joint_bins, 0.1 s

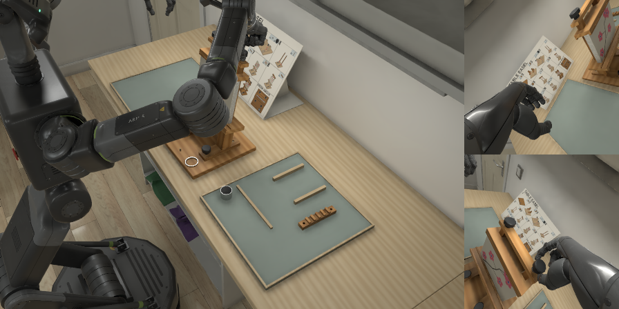R joints 118 33 -92 76 105 -70 17, 556 -105 1236, -7 9 -99, 86 52 -1, 10, tips 4 30 124, 27 65 125, 6 45 69, -10 42 62, -22 40 55. L joints 116 66 -91 90 103 -75 -4, 497 344 1190, 0 0 -100, -87 50 0, 37, tips 15 -21 124, 21 -73 125, 4 -73 125, -12 -73 122, -27 -75 109. Torso joints 327. Base. Camera -40 -1010 1887, 37 61 -70, 85 -53 0

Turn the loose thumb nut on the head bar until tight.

128 128 128 128 128 128 128 0 129 128 128 126 128 128 128 128 128 128 128 128 128 128 128 128 128 128 128 128 128 128 98 128 128 128 128 128 128 128 128 128 128 128 128 128 128 128 128 128 128 128
